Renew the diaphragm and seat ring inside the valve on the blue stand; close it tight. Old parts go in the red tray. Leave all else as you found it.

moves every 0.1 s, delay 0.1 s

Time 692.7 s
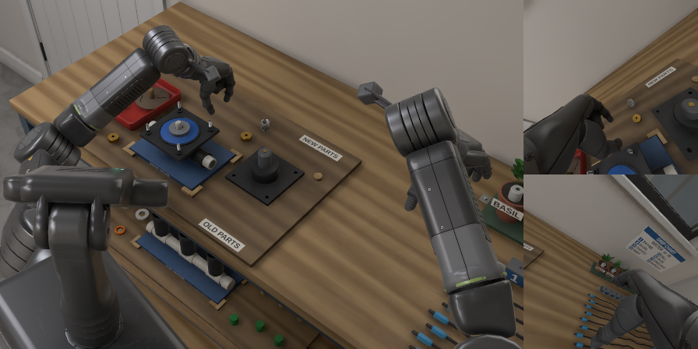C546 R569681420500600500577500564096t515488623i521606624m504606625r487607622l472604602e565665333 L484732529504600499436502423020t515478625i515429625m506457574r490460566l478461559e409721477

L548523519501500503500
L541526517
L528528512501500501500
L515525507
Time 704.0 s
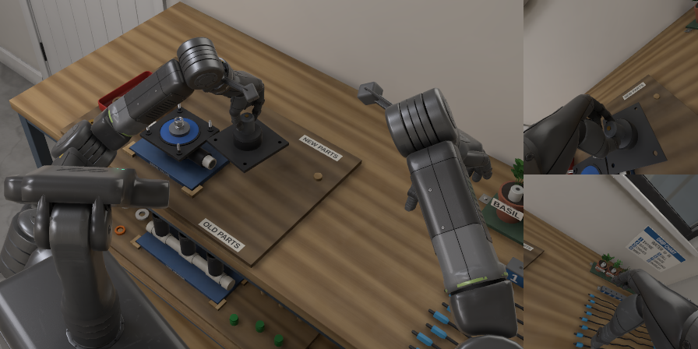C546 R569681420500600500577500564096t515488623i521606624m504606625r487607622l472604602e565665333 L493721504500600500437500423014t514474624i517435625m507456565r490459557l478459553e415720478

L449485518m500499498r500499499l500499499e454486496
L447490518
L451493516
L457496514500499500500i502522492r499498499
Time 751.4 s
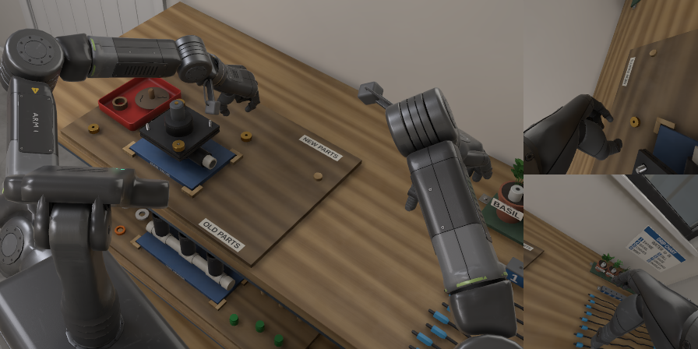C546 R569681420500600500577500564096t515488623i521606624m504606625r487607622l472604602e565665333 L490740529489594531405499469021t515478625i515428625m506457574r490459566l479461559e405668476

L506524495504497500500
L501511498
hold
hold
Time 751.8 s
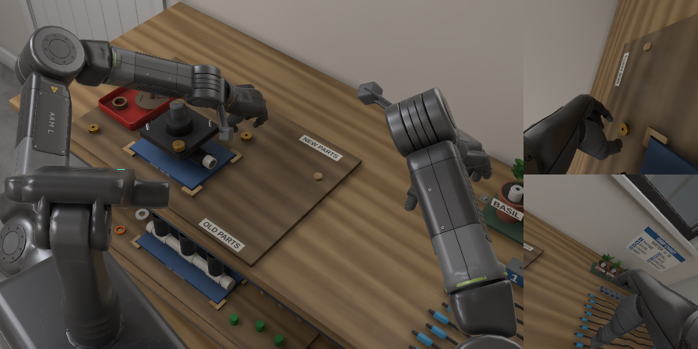C546 R569681420500600500577500564096t515488623i521606624m504606625r487607622l472604602e565665333 L493749528487593535406500466021t515478625i515428625m506457574r490459566l479461559e413666476

hold
hold
hold
L501498499
hold
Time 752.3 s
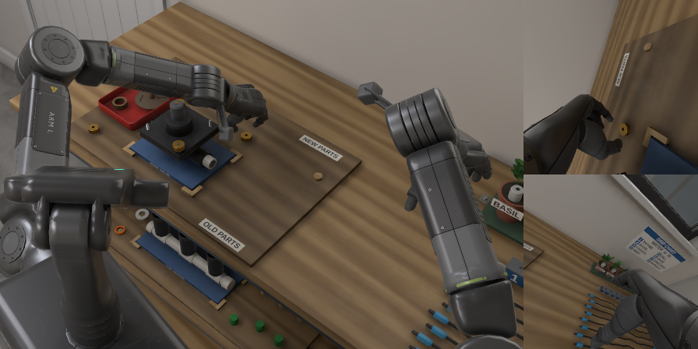C546 R569681420500600500577500564096t515488623i521606624m504606625r487607622l472604602e565665333 L493749528487593535406500466021t515478625i515428625m506457574r490459566l479461559e413666476

hold
hold
L500508499
L500517500
L500521500
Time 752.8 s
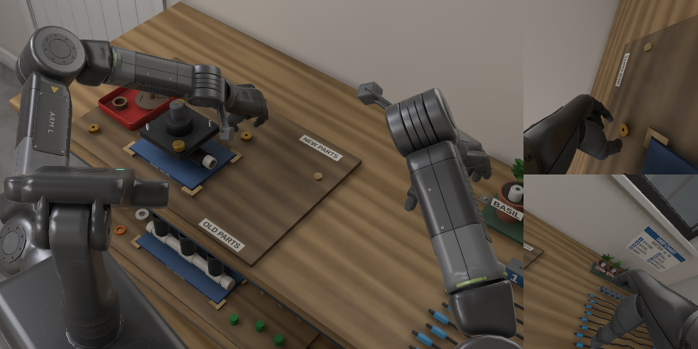C546 R569681420500600500577500564096t515488623i521606624m504606625r487607622l472604602e565665333 L493751528487593535406500466021t515478625i515428625m506457574r490459566l479461559e414668477

L500516499
L500508498
hold
hold
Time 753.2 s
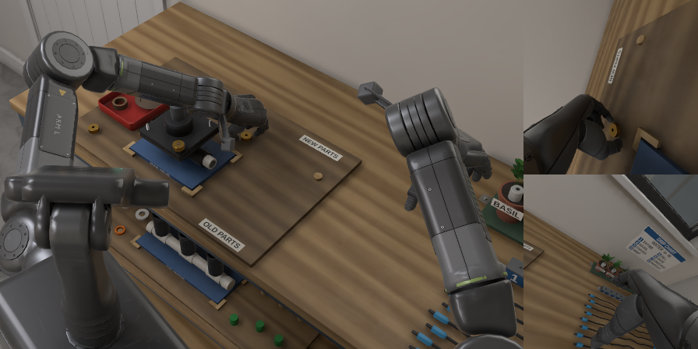C546 R569681420500600500577500564096t515488623i521606624m504606625r487607622l472604602e565665333 L493757528487593535406500466021t515478625i515428625m506457574r490459566l479461559e415670478

hold
hold
Lt500493500i499505500
hold
Lt500494500i500505500
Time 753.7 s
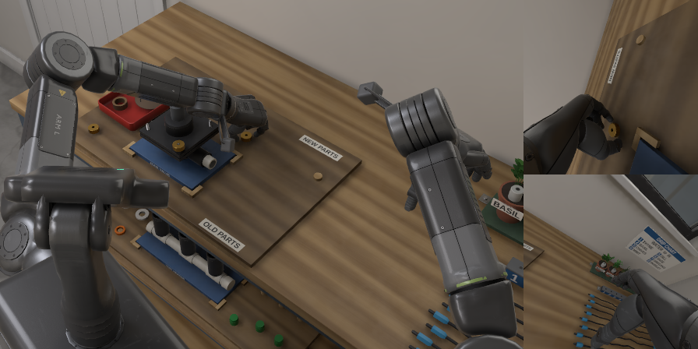C546 R569681420500600500577500564096t515488623i521606624m504606625r487607622l472604602e565665333 L493756528487593535406500466019t515477625i515429626m506457574r490459566l479461559e415670478

Lt500494500i500506500
Lt500495500i500506500
Lt500499500i500504500
Lt501494498i501506498
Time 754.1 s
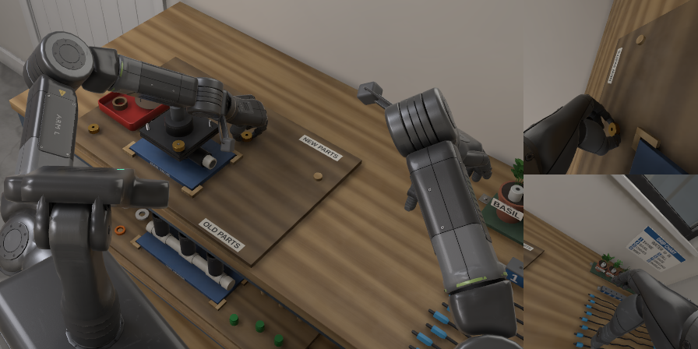C546 R569681420500600500577500564096t515488623i521606624m504606625r487607622l472604602e565665333 L493756528487593535406500466010t515470625i515435626m506457574r490459566l479461559e415670478

Lt502488496i502511496m500500497r500500497l500500498
Lt502483494i502514495
Lt501484495m500500497r500500497l501500497
L500496499m500500497r500500497
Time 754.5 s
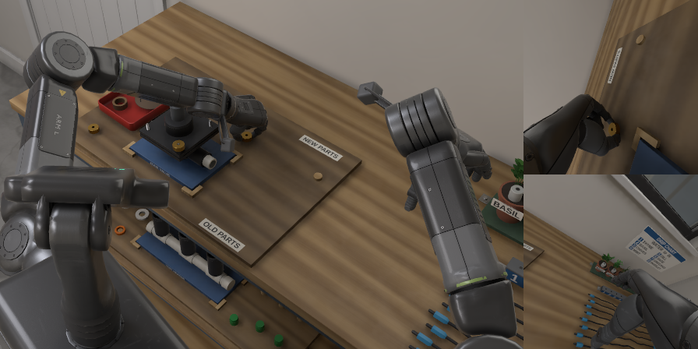C546 R569681420500600500577500564096t515488623i521606624m504606625r487607622l472604602e565665333 L493757528487593535406500466008t515469624i515436625m506457571r490459563l479461557e415670478

L500493499m500500497l501500498
L499481498500495500500m500500497r500500497l500500498
L498467497500485500500
L495455495501474500500t502485496m500500497r500499497l500500498
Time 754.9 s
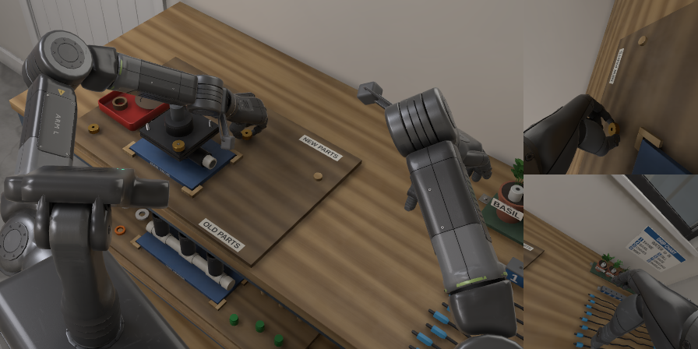C546 R569681420500600500577500564096t515488623i521606624m504606625r487607622l472604602e565665333 L493752528486593534408500462008t514469624i515436625m506457568r490460560l479461555e414667477

L489452492501463501500
L482456490500456501500m500500497r500499498l500499498
L479464489500453500500e515481491
L476473488500453500500e514490495
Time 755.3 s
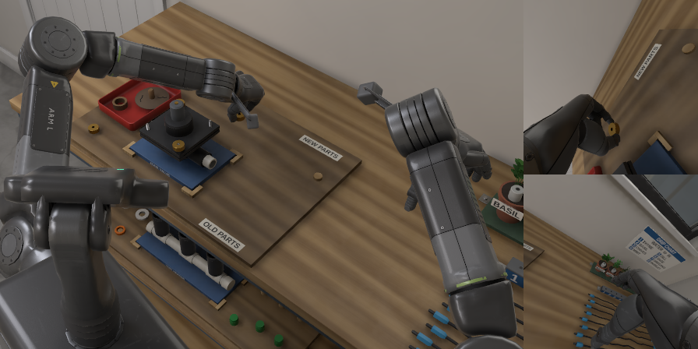C546 R569681420500600500577500564096t515488623i521606624m504606625r487607622l472604602e565665333 L488735525471593523438500422008t515469624i515436625m506457564r490459557l479460552e418657472

L474480487500453500500m500499499r499499499l500499499e514498499
L474486487500457501500e512503501
L478490489500465501500e511503501
L485495492500476501500
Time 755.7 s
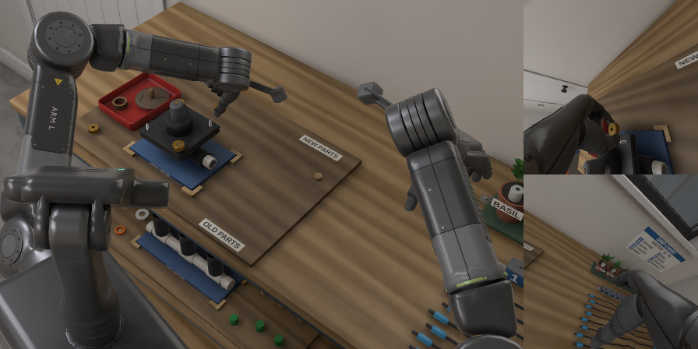C546 R569681420500600500577500564096t515488623i521606624m504606625r487607622l472604602e565665333 L478728520463593503493500400009t515469624i515436625m506456563r490458556l478459551e421657472

L492497495500488501500
hold
hold
hold
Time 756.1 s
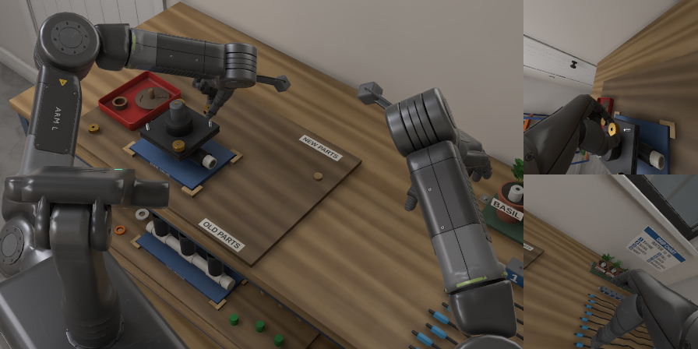C546 R569681420500600500577500564096t515488623i521606624m504606625r487607622l472604602e565665333 L475727519462593497508500400009t515469624i515436625m506456563r490458556l478459551e423657472

L500504498
L500510498
L500514498
L499513498
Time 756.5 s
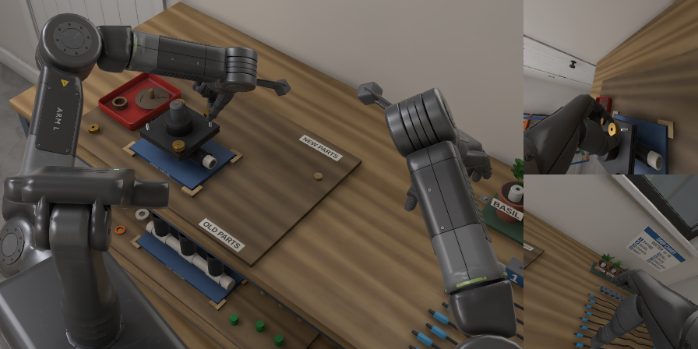C546 R569681420500600500577500564096t515488623i521606624m504606625r487607622l472604602e565665333 L475730518462593497508500400009t515469624i515436625m506456563r490458556l478459551e423657472

L499512498
L500510498
L500506499
hold
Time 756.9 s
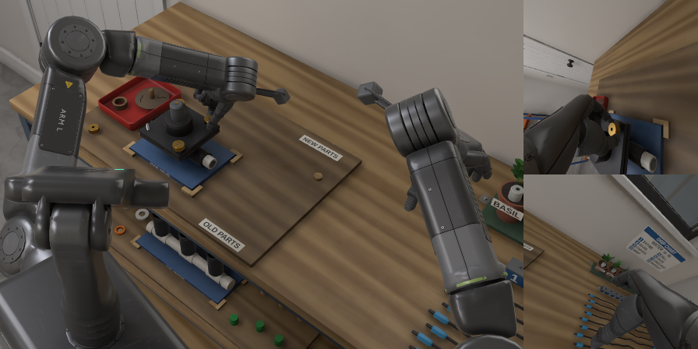C546 R569681420500600500577500564096t515488623i521606624m504606625r487607622l472604602e565665333 L475736518462593497508500400009t515469624i515436625m506456563r490458556l478459551e424660473

hold
L500499499500499500500t502489497i502510497r500499499
L500499499500498500500t501496499i501504499r500499500
Lt500501500i500499500r500501500
Lt500501500i500499500r500501500
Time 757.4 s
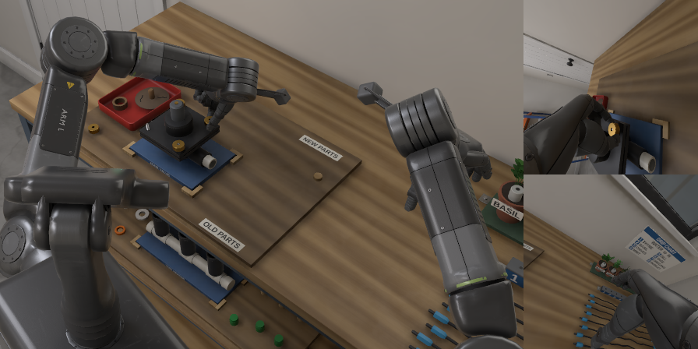C546 R569681420500600500577500564096t515488623i521606624m504606625r487607622l472604602e565665333 L475736518462593496510500400011t514470625i515435625m506456563r490457556l478459551e425660473

Lt500502500i500498500
L498499498t500502500i500498500
L491498498500501500500t501502500i500498500
L485497497t501503500m500501503r500501502l500501501
L487497491m500500506r500501504l501503503
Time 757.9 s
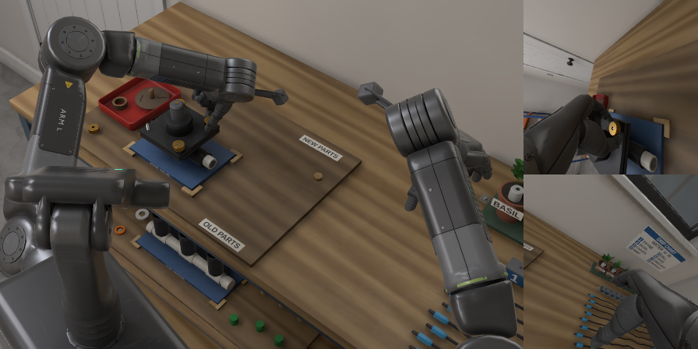C546 R569681420500600500577500564096t515488623i521606624m504606625r487607622l472604602e565665333 L472736518462593497509500400015t515474625i515432625m506456564r490459557l478459551e422659473

L495498486t500501500m500501507l501502505
L508499490500501500500r500501506
L519499497m500499503
L525499499m500500502r500500504l500500502
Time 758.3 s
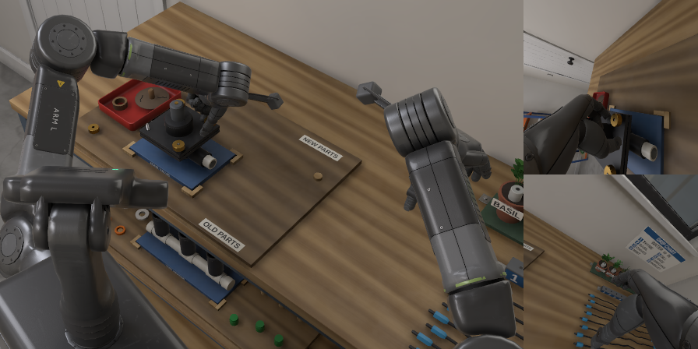C546 R569681420500600500577500564096t515488623i521606624m504606625r487607622l472604602e565665333 L473736515462592497509500400018t515475625i514428626m506457571r490460563l479461556e423659473

L527499498m500500502r500500502
L518498510i501509499m500500502l500500502
L504498524i501509499m500500502r500500501
L488498521i500502500
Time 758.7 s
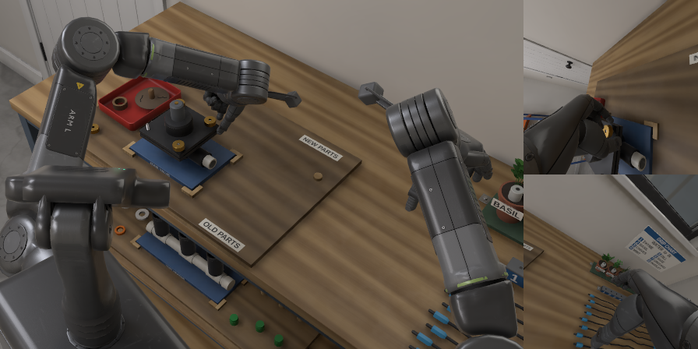C546 R570681420500600500577500564096t515488623i521606624m504606625r487607622l472604602e565665333 L480735520462592497508500400015t515475625i515433625m506457573r490460565l478461558e430660473

L478499508i500499500l501500501
L474499500
L473500498
L480501487t492493499
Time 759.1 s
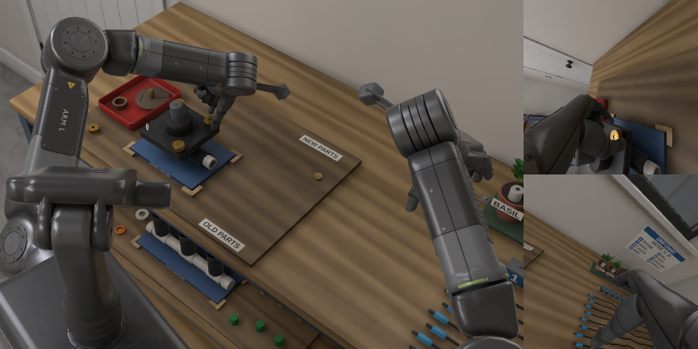C546 R569681419500600500577500564096t515488623i521606624m504606625r487607622l472604602e565665333 L472735521463593497508500400023t519482626i515433625m506457574r490460566l479461559e422660474

L493500474t494490498
L510499477t499496499
L521498490t501500500
L526499498
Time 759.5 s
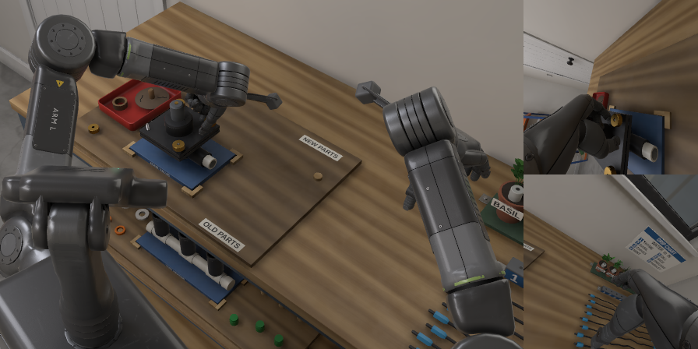C546 R569681420500600500577500564096t515488623i521606624m504606625r487607622l472604602e565665333 L473736515462593497509500400016t514473624i514428626m506457574r490460566l479461559e423659473

L527499499
L518498511i501509499
L503498524i501508499
L488498521i500502500
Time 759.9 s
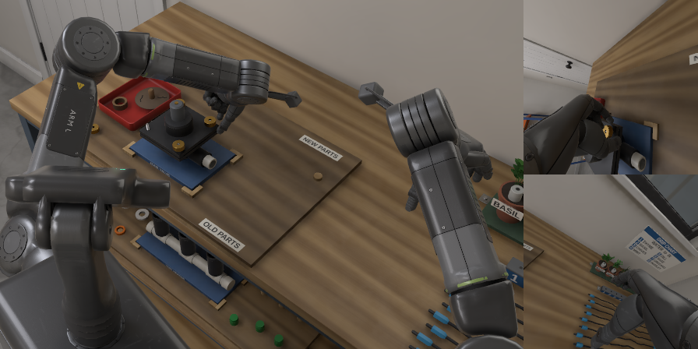C546 R570681420500600500577500564096t515488623i521606624m504606625r487607622l472604602e565665333 L480736520462592497508500400015t515474624i515433625m506457574r490460566l479461559e430660473

L479499507i500499500
L474499500
L472500498
L479501487t492495499e480502502
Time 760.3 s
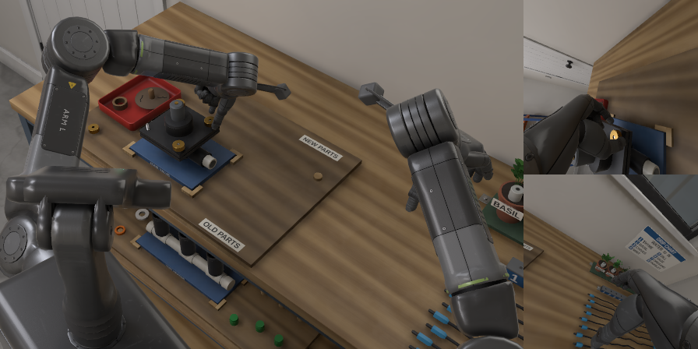C546 R570681420500600500577500564096t515488623i521606624m504606625r487607622l472604602e565665333 L474735522463593497508500400022t521481625i516433625m506457574r490460566l479461559e425660473

L493501474t493490498e491499500
L510500478t498496499e507498499
L521498491t501499500e521498498
L526498497t502501501
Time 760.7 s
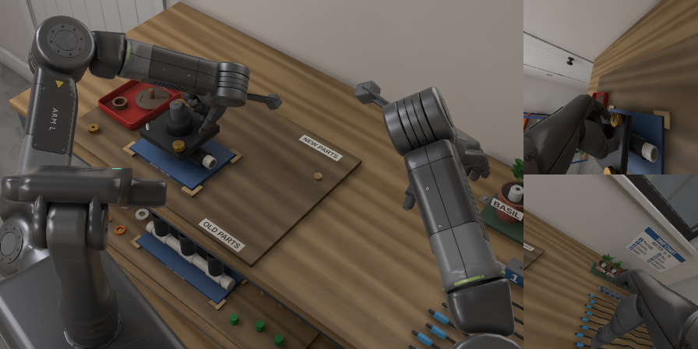C546 R569681420500600500577500564096t515488623i521606624m504606625r487607622l472604602e565665333 L473736516462593497509500400016t513473624i515429626m506457574r490460566l479461559e422660473

L527498498
L517498511i501508499
L503498525i500508499
L487499521i500502500
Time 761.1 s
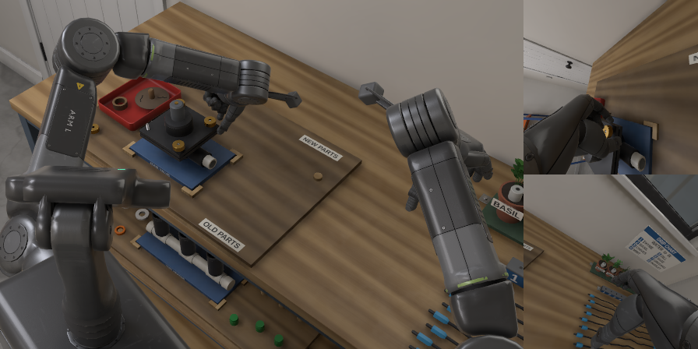C546 R570681420500600500577500564096t515488623i521606624m504606625r487607622l472604602e565665333 L480736520462593497508500400015t515474625i515433625m506457574r490460566l479461559e430661473

L478500507
L475499499i500499500
L473500498t495499499
L479501487t491495499
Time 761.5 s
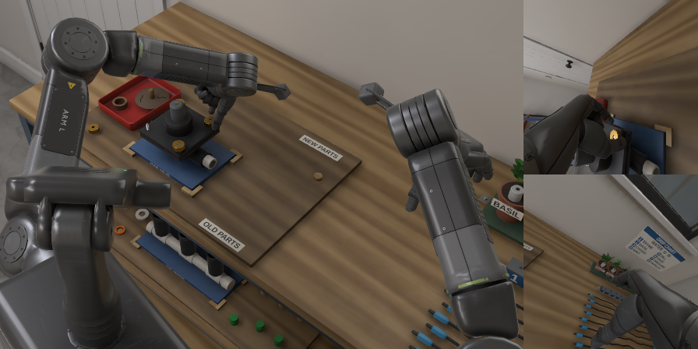C546 R570681419500600500577500564096t515488623i521606624m504606625r487607622l472604602e565665333 L473735521463593497508500400023t520482626i515433625m506457574r490460566l479461559e422661474

L492500475t493490498
L509499478t498496499
L521499490t501499500
L527499497t502501500
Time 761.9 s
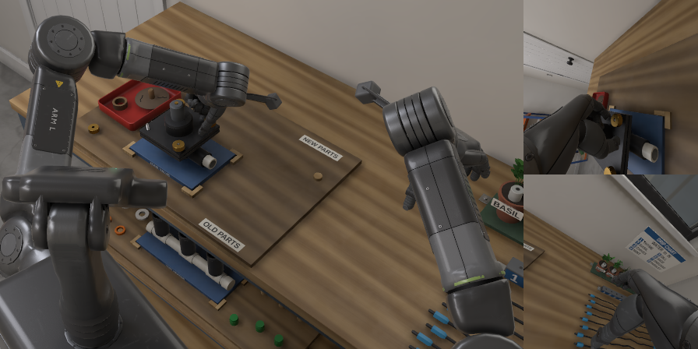C546 R569681420500600500577500564096t515488623i521606624m504606625r487607622l472604602e565665333 L473736515462593497509500400016t513473624i514429626m506457574r490460566l479461559e423659473

L527498498
L517498511t501501500i502508499
L503498524i501508499
L488499521i500502500
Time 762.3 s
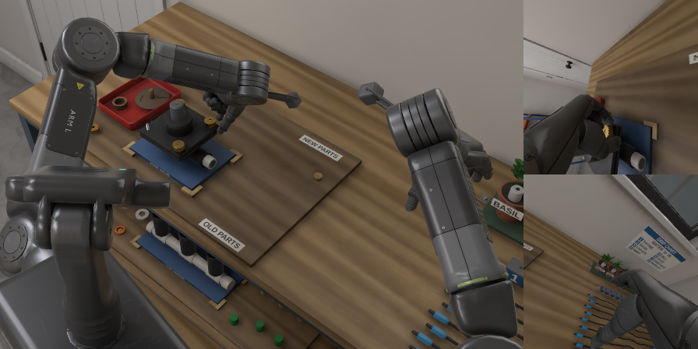C546 R570681420500600500577500564096t515488623i521606624m504606625r487607622l472604602e565665333 L480736520462592497508500400015t515474624i516433625m506457574r490460566l479461559e430661473

L479499507i499500500
L474499500
L472499501i500499500
L478501503t491495500
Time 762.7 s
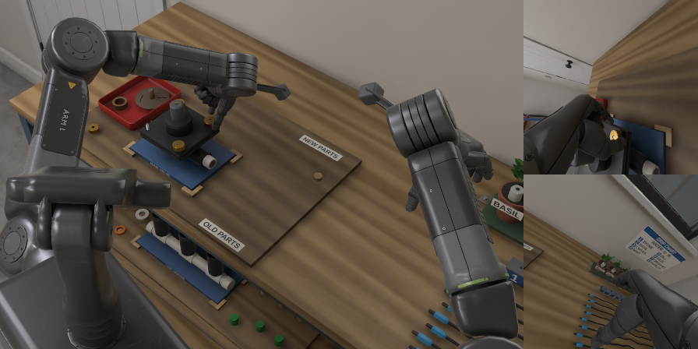C546 R570681420500600500577500564096t515488623i521606624m504606625r487607622l472604602e565665333 L474736522463593497508500400022t522481625i515433625m506457574r490460566l479461559e425660474

Lt492489499
Lt496491499
Lt501498500
Lt502501500
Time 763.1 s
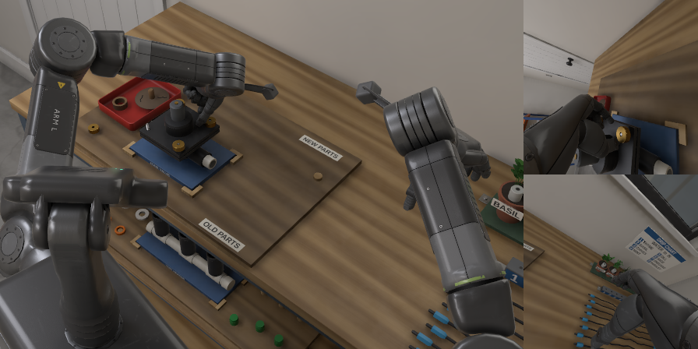C546 R569681421500600500577500564096t515488623i521606624m504606625r487607622l472604602e565665333 L469736523463593497508500400013t512472624i515432625m506457574r490460566l479461559e420661474

Lt503502500
hold
L500498498t503501500
hold
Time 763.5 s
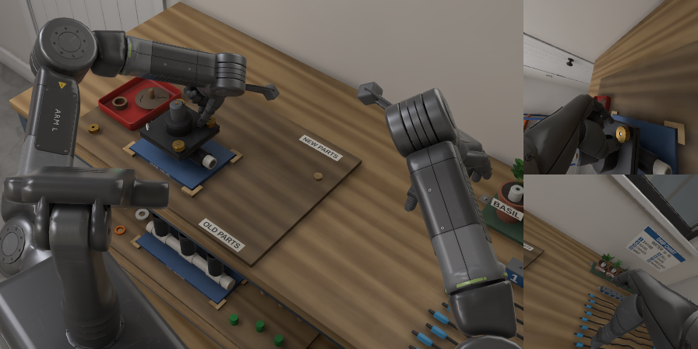C546 R569681420500600500577500564096t515488623i521606624m504606625r487607622l472604602e565665333 L469736523462593497508500400015t514474624i515432625m506457574r490460566l479461559e420661474

hold
hold
L501497482
L504497468
L512498474
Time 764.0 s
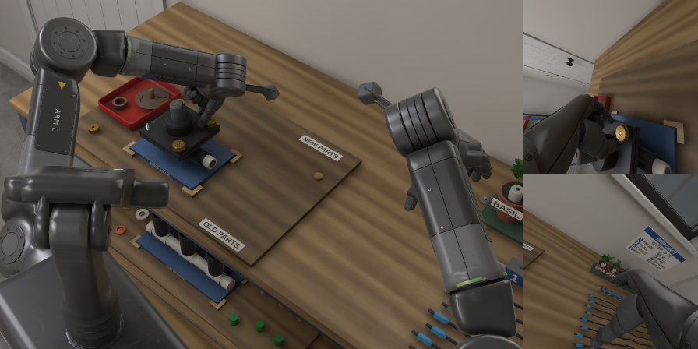C546 R569681420500600500577500564096t515488623i521606624m504606625r487607622l472604602e565665333 L470736519463593497508500400016t516475624i515432625m506457574r490460566l479461559e420659473

L519499491t499500500
L525500499
L527499499i501506499
L519499511i502510499
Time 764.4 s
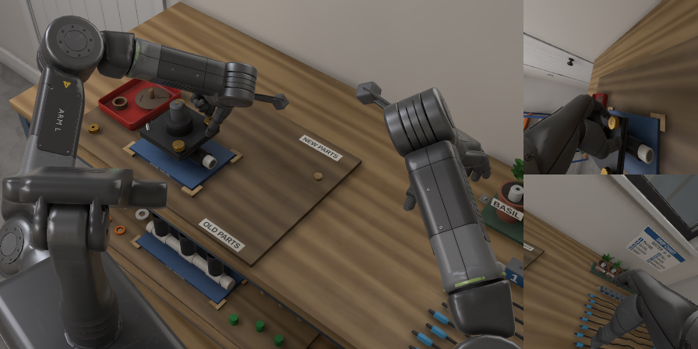C546 R569681420500600500577500564096t515488623i521606624m504606625r487607622l472604602e565665333 L475736515462593497509500400020t515475624i514424626m506457574r490460566l479461559e425659473

L504498524t500499500i501510499
L488498521i500502500
L478499507i500499500
L474499500
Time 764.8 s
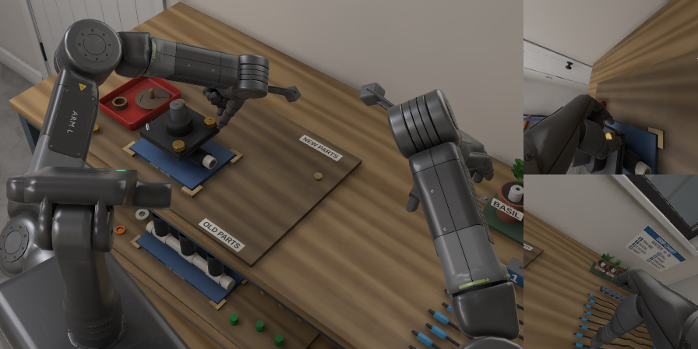C546 R569681420500600500577500564096t515488623i521606624m504606625r487607622l472604602e565665333 L478736522462593497508500400015t516474624i515434625m506457574r490460566l479461559e427660474

L473500499
L480501487t493495499e481500501
L493500474t494491499i499499500e491499500
L510499477t498496499e507498499
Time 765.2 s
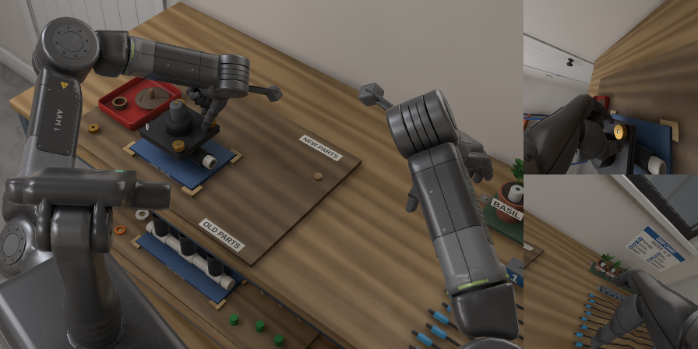C546 R569681420500600500577500564096t515488623i521606624m504606625r487607622l472604602e565665333 L470736518463593497508500400016t515475624i516433625m506457574r490460566l479461559e419660474

L521499491t501500500
L526499498
L527498499i501505499
L517498511i502510499
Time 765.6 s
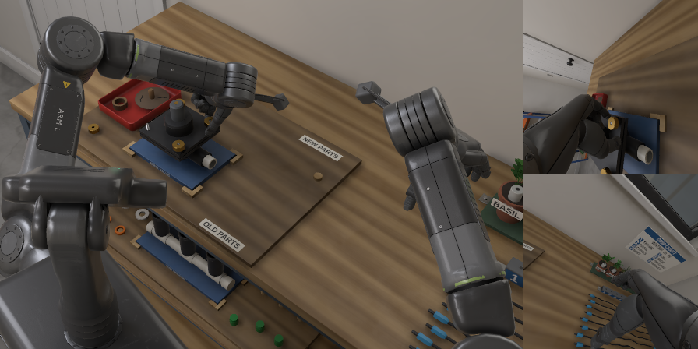C546 R569681420500600500577500564096t515488623i521606624m504606625r487607622l472604602e565665333 L475736515462593497509500400019t515474624i513424626m506457574r490460566l479461559e425660473

L503498524i501510499
L488498521i500502500
L479499507i500499500
L475499500
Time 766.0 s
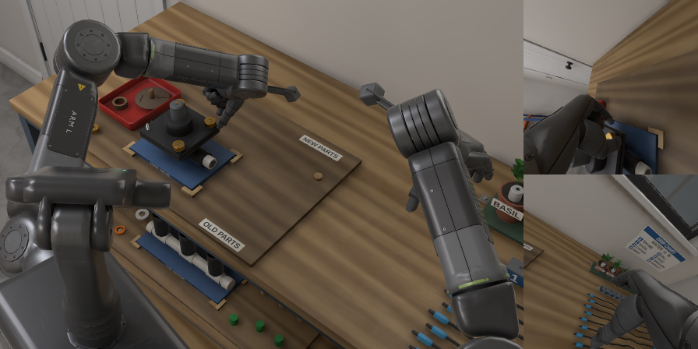C546 R569681420500600500577500564096t515488623i521606624m504606625r487607622l472604602e565665333 L478736522462593497508500400015t517475624i515434625m506457574r490460566l479461559e427661474

L473500498t496499500
L480501486t493495499
L493500474t494491499
L510499478t498496499
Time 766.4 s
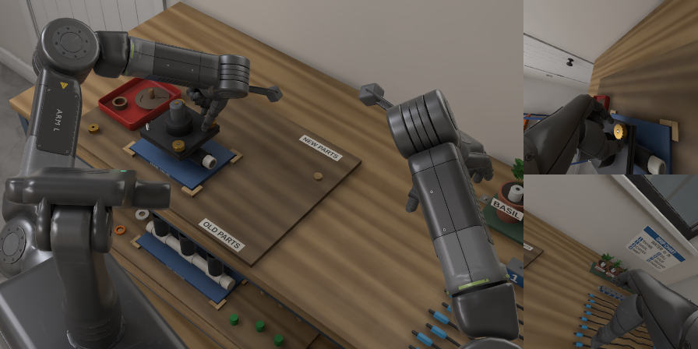C546 R569681420500600500577500564096t515488623i521606624m504606625r487607622l472604602e565665333 L470736520463593497508500400018t516477625i515433625m506457574r490460566l479461559e420661474

L521498491t501499500
L526499497
L527499498t501501500
L517498511i501510499
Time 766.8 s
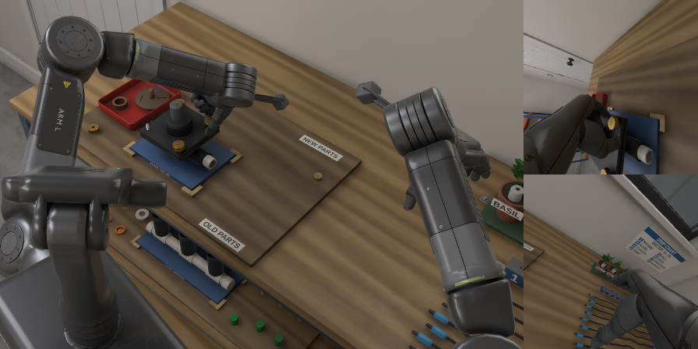C546 R569681420500600500577500564096t515488623i521606624m504606625r487607622l472604602e565665333 L475736515462593497509500400018t515473624i514424626m506457574r490460566l479461559e425659473

L504498525t500501500i501510499
L488498521i500502500
L478500507i500499500
L474499499
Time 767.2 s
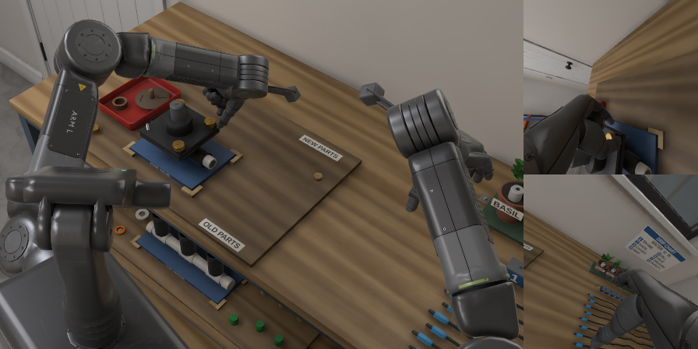C546 R569681420500600500577500564096t515488623i521606624m504606625r487607622l472604602e565665333 L478736522462593497508500400015t516474624i515434625m506457574r490460566l479461559e427661474

L473500498
L480501487t493495500
L494500474t494491499
L510499477t499496500
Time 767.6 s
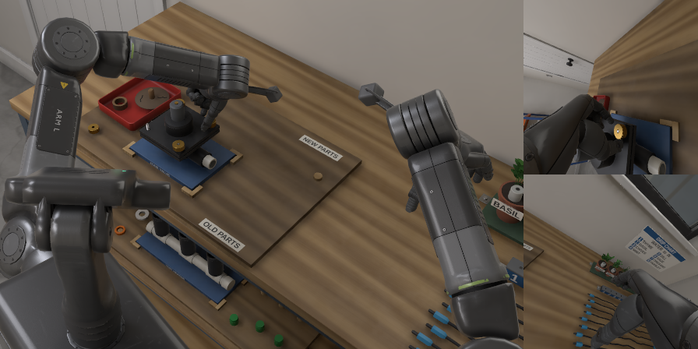C546 R569681420500600500577500564096t515488623i521606624m504606625r487607622l472604602e565665333 L470736519463593497508500400016t515476625i515433625m506457574r490460566l479461559e419660474

L521498491t501500500
L526499498
L527498498
L518498510i501509499
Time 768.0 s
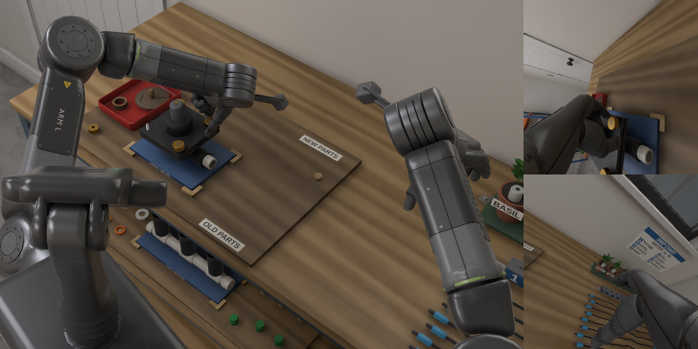C546 R569681421500600500577500564096t515488623i521606624m504606625r487607622l472604602e565665333 L477736516462593497509500400019t515474624i514425626m506457574r490460566l479461559e428659473

L504498524i501509499
L488498521i500502500
L479499507
L474499500i500499500
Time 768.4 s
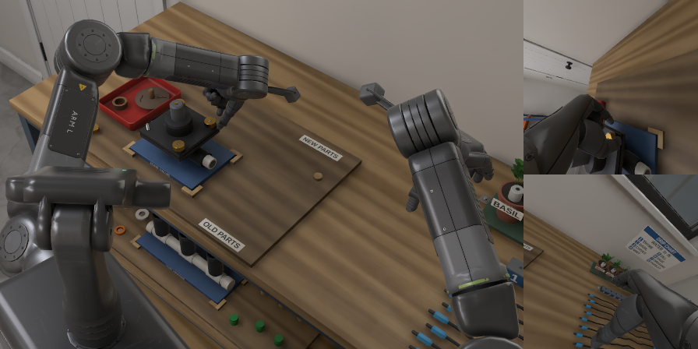C546 R569681420500600500577500564096t515488623i521606624m504606625r487607622l472604602e565665333 L478736522462593497508500400015t516475625i515433625m506457574r490460566l479461559e427661474

L473500501i500499500
L479501503t493495499
Lt494490498
Lt497492499
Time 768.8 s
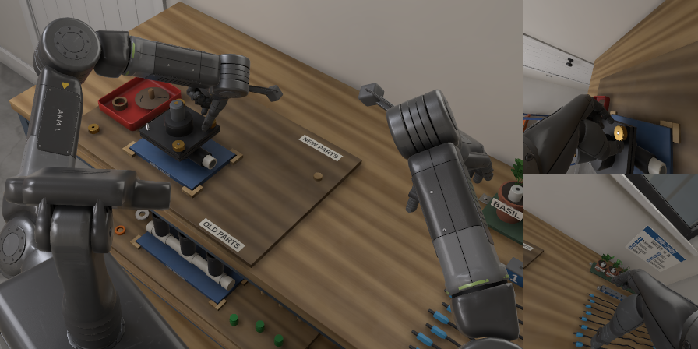C546 R569681420500600500577500564096t515488623i521606624m504606625r487607622l472604602e565665333 L470736522463593497508500400018t514477625i515432625m506457574r490460566l479461559e420661474

hold
Lt501499500
Lt503502500
L499498495
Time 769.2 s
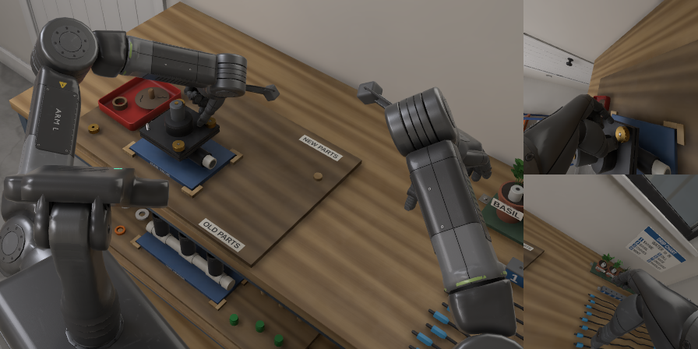C546 R569681420500600500577500564096t515488623i521606624m504606625r487607622l472604602e565665333 L470737523462593497508500400012t512472624i515432625m506457574r490460566l479461559e420661474

L500498482t503503501
L504498470t503502501e498498499
L512498476t501501500e508498499
L519499491
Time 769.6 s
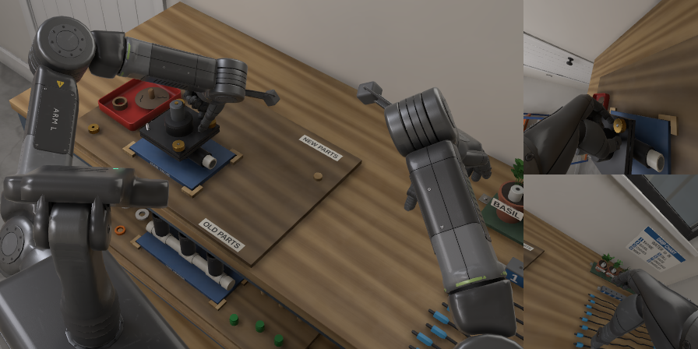C546 R569681420500600500577500564096t515488623i521606624m504606625r487607622l472604602e565665333 L470736517463593497508500400016t515475625i515432625m506457574r490460566l479461559e420660474

L525499498t499500500
L528499499i501505499
L520498511i502510499
L505498524i501511499
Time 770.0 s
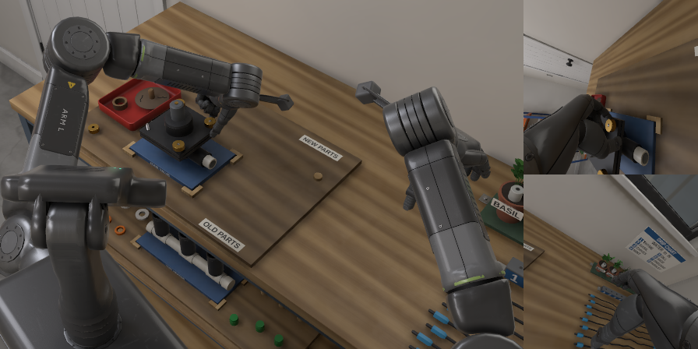C546 R569681421500600500577500564096t515488623i521606624m504606625r487607622l472604602e565665333 L479737515462593497508500400017t515475625i515429626m506457574r490460566l479461559e430660473

L488498521i500502500
L478499508
L474498500i500498500
L473499501
